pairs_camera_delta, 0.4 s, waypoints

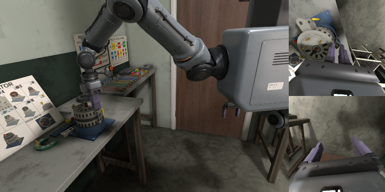R 657 150 1213, 7 92 38, -100 8 -3, 94. L -219 44 719, 7 92 38, 61 26 -74, 16. Base. Camera 1288, -7 -92 -38

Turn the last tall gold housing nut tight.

R: position x=+0 y=-1 z=+0 | L: position x=+0 y=+1 z=+1 rotation rx=-1.5 ry=-21.1 rz=-8.7 | base forward=+0 left=+0 turn_left=+0.0
